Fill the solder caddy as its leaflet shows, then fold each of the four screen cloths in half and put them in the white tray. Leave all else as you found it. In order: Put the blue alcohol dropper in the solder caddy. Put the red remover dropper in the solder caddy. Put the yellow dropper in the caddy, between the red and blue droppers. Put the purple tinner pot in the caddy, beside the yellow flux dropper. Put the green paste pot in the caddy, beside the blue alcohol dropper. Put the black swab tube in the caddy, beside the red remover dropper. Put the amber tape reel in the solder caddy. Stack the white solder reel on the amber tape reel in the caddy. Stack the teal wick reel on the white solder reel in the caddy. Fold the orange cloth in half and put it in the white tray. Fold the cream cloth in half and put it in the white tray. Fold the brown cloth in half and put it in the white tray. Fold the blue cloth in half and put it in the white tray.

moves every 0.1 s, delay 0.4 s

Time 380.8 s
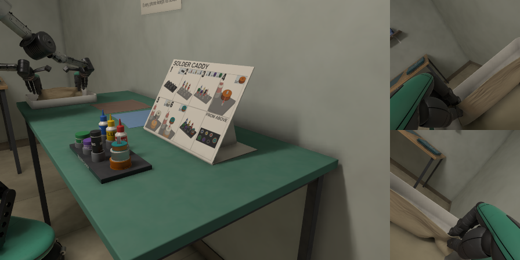C518 R331572656477593527447464577000t515542624i522549625m506549626r487547621l473549610e340509550 L287570631495593536537535414000t515457625i522448626m504456624r488453622l473451610e219523562

R506509489502499502500 L507508490502499502500
R507510489502500502500 L506509489502500502500
R506510490502500501500 L506510489502500501500
R505509492502500501500 L505509491502500501500e506500499
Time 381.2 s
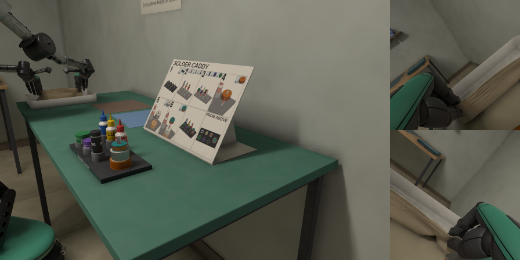C518 R333574654476593529447462576000t515542624i522549625m506549626r487547621l473549610e341510548 L289572628494592538537537415000t515457625i522448626m504456624r488453622l473451610e221523561

R504507494 L504507493e505498502
R502505496501500500500 L502504496501500501500e503498503
R501502498501500500500 L501502498e502497504
hold
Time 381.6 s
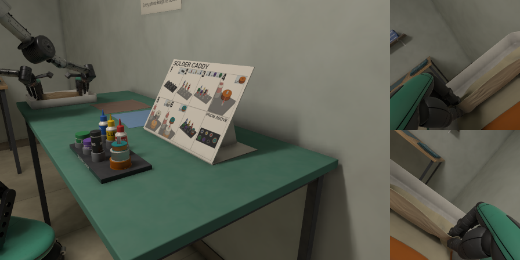C518 R335578650474591532447459574000t515542624i522549625m506549626r487547621l473549610e341513545 L291576624491591541537541416000t515457625i522448626m504456624r488453622l473451610e225523559

hold
hold
hold
Rt505534482m499488494 Lt504465481
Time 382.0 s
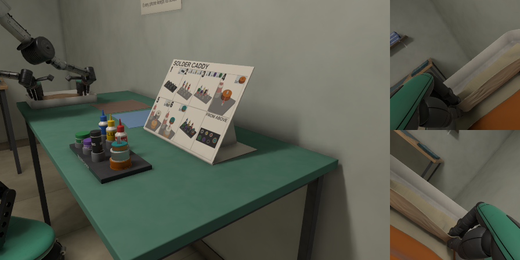C518 R336580648474591533448458574000t515542624i522549625m506549626r487547621l473549610e341513544 L292577623490590542536542417000t515457625i522448626m504456624r488453622l473451610e226523560

Rt503523489i498489495m498495496r500506501l499505500 Lt503477488i497514494m500498499r499494500l498495500
Rt501500497i499506500m499510499r499514501l498515501 Lt501500497i499496500m500489501r499487500l498489501e500498504
Rt501484500i499517500m501519500r500523502l500521500 Lt500517500i499485499m500478502r499480500l499482500
Rt501480500i499517500m501517500r500517500 Lt500521501i500484500m500480502r500484500l500485500
Rt501481501i499516499m500514500r501510499l501508499 Lt499520501i500485499m500484501r501489500l501491499
Rt500493501i500507500m500506500l501504499 Lt500508500i500494499l501494499
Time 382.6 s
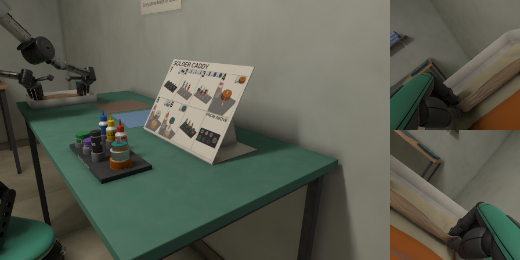C518 R336580648474591533448458574000t514542624i522550626m503548626r487548622l472550610e341513544 L292577623490591541536542417000t515457625i522447626m504456623r488452622l473450610e225522561

Ri500502500 Lt500501500i500500499
hold
Rt500501500
Lt500499500
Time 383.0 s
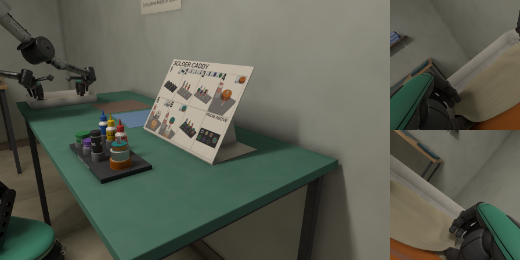C518 R336580648474591533448458574030t515523624i520569625m504569625r487569622l472570610e341513544 L292578623490591541536542417031t515477624i521430626m504432625r487431622l472432609e225522561

R501500499499500500500 L501500499499500499500
R502499498497500499500 L502500498497500498500e498498505
R503498496495500497500 L502499497495500497500
R503498495493500496500 L503498496493500496500
R504497494492500495500 L504497494491500495500
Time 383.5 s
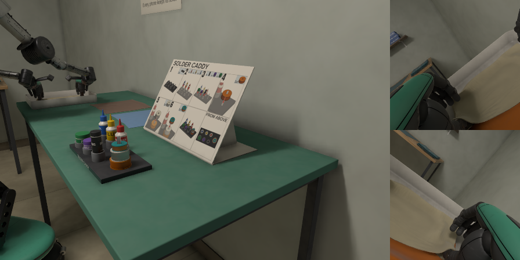C518 R336580648474591533448458574031t515524625i521570625m504570625r488570622l473572609e341513544 L292578623491591541536542417031t515476624i521431625m504430625r488430622l472428609e225522561

R505495493491500494500 L505494493490501494500
R504491493491500494500 L504490494492501494500
R503487495492500495500 L503487496493500495500
R503485497494500497500 L502485498495500496500
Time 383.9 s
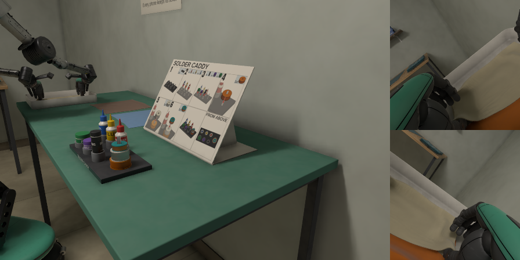C518 R337579647477594527446465577031t515524624i521570625m504570625r488570622l473572609e343513543 L293577622495593535538535414030t515476624i521431625m504430625r488430622l472428609e224522563

R502484498496500498500 L502484499496500497500
R501484499497500498500 L501484499497500498500
R500483500497500498500 L500483500498500498500
R500483501498500498500 L500484501498501497500
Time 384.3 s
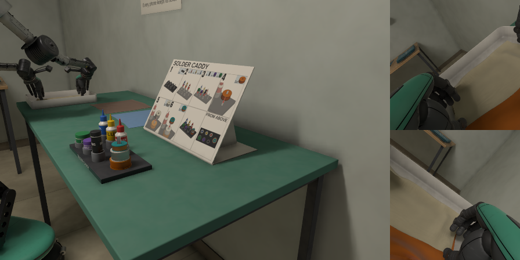C518 R339575644485598513444481580031t515524624i521570625m504570625r488570622l473572609e348512540 L295573618503597522540519410030t515476624i521431625m504430625r488430622l472428609e221522563

R500483501498500499500 L499484501498501497500
R500484500498500499500e508493501 L499484502498501498500e496497506
R500484500497501499500 L499484502498501499500e497496507
R500485500498501499500 L500485501499501499500
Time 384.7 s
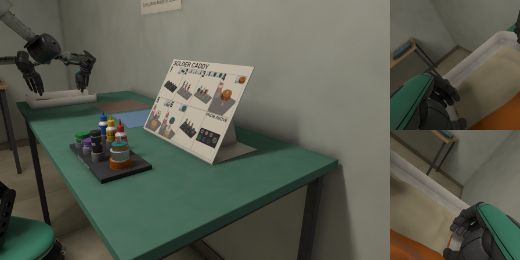C518 R340568643488599509444486581031t515524624i521570625m504570625r488570622l473572609e351511540 L296566618507598518540514409030t515476624i521431625m504430625r488430622l472428609e219522564

R500487500 L499487501499501499500
R500490500499500499500 L499489501499501499500
R500492500 L499492501
R499494500 L500495501500501500500
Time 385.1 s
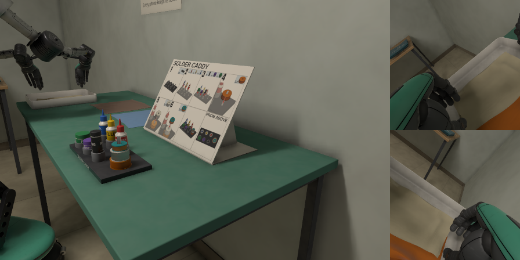C518 R340561643490599506444490582031t515524624i521570625m504570625r488570622l473572609e354508540 L296559619510598515539510408030t515476624i521431625m504430625r488430622l472428609e218521566

R500496500 L500497501
L500498500
hold
hold
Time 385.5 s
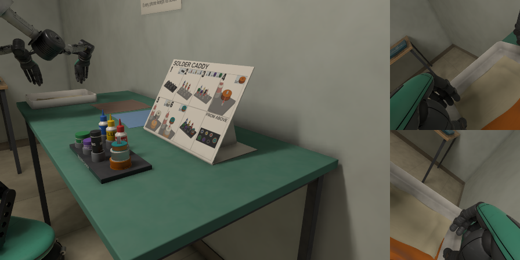C518 R340557644491599505444491582031t515524624i521570625m504570625r488570622l473572609e355508540 L295555619512598514538509408030t515476624i521431625m504430625r488430622l472428609e217521567

hold
hold
hold
R499500500
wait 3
R500500499500502500500t500495500i500505500m500505500r500506500l500506500 L499499500t500505500i500495500m500495500r500495500l500495500
R501500498500503500500t500489500i500511500m500511500r500511500l500508500 L497498501500501499500
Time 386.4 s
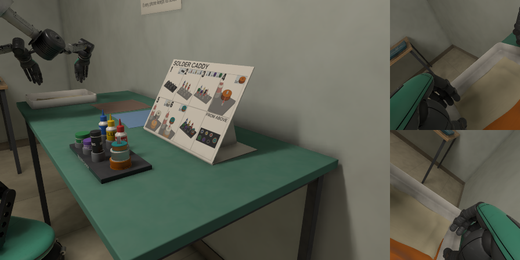C518 R340557644491599505444491582031t515524624i521570625m504570625r488570622l473572609e355507540 L296555619512598514537509408030t515476624i521431625m504430625r488430622l472428609e217521567

R503500496500505500500t500484500i500516500m500515500r500513500l500515500 L495498502500502497500
R503499495500506500500t500482500i500517500m500517500r500515500l500513500 L493497503500502496500
R504499494500509501500i500512500m500512500r500513500l500510499 L490496504501503495500
R506500492500512501500m500507500 L488494505501504494500
R507499491500513500500l500504499 L487493505501504494500
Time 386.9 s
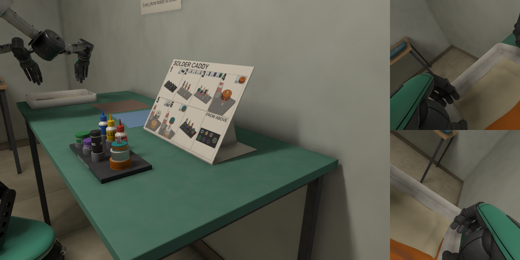C518 R341557643491600505448491585051t515514625i521580626m504580625r488580622l473581609e355508539 L295554620514598514536508407039t515480624i521426625m504426625r488425622l472424609e215521567

R508499490500513500500 L487493506501504493500
R508500489499513500500 L486494506501504493500
R508501489499514500500 L486494506501505493500
R509500490500514500500 L486494506501505493500e473496500
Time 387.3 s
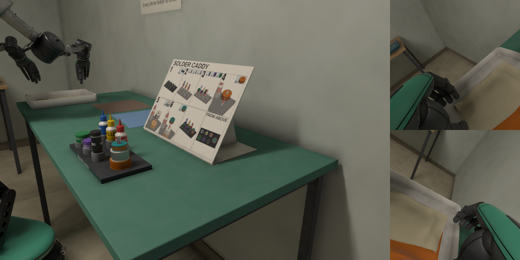C518 R343557640491599506460491591075t515502625i521592626m504592625r487592622l473590609e357510534 L291552621521597514533507406040t515480624i521426625m504425625r488425622l472424609e209521567

R509500489500514500500 L486494506501504493500
R509501489499514500500 L486493507501504493500
R509501489499513500500 L487493506501505493500
R510500489500513500500 L486494506501505493500
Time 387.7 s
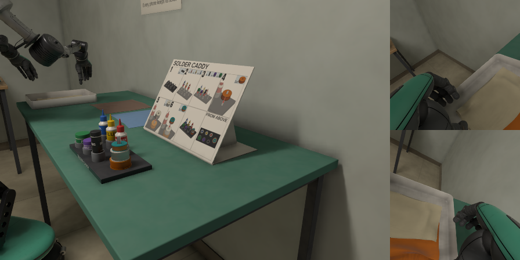C518 R346557636493599507479492597075t515502625i521592626m504592625r488593622l472594607e359512527 L286549624532594514526505404040t515480624i521426625m504425625r488425622l472424609e198521566

R510500488500514500500 L486494506501504493500
R510501488499514500500 L486494507501504493500
R510501488499514500500 L487494506501505492500
R510501488499514500500 L486494507501504492500
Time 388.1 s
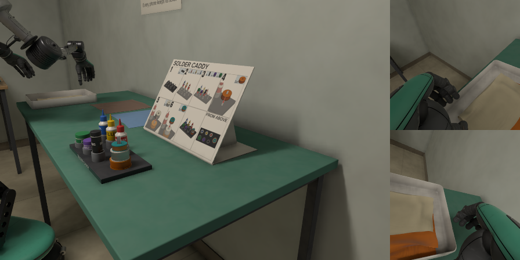C518 R350557631494600508499492600075t515502625i521592626m504592625r488593622l472594607e359514520 L280546627542590513520504402040t515480624i521426625m504425625r488425622l472424609e187519565

R511501488500513500500 L486494506501504493500
R511502488500513500500 L487494506501505493500
R512503487499514500500 L486494506501505493500
R512505486499514500500 L486494507501504493500e479485498
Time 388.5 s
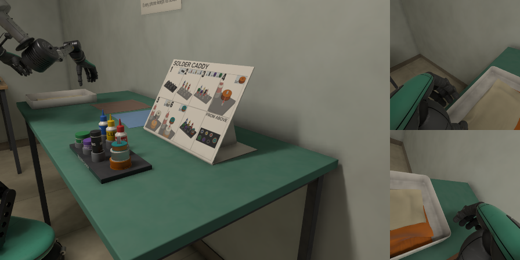C518 R355557625496600508523493597075t515502625i521592626m504592625r488593622l472594607e358517513 L274543630554584510514504401040t515480624i521426625m504425625r488425622l472424609e175515562

R513507486499514500500 L486494507501504493500
R514511486499514500500 L486494507501504493500
R515514486499513500500 L487495507501505493500
R515516485499513499500 L487495506501505493500
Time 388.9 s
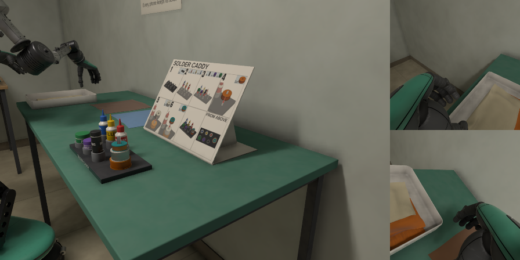C518 R361558619498600509542493591075t515502625i521592626m504592625r488593622l472594607e356519509 L269541632563578508507504400040t515480624i521426625m504425625r488425622l472424609e166510561

R515518485499514499500 L486494506501504493500
R514520485499514500500 L486494506501504493500
R514522487499514500500 L487494507501505493500
R513525489499513499500 L488494506501505493500
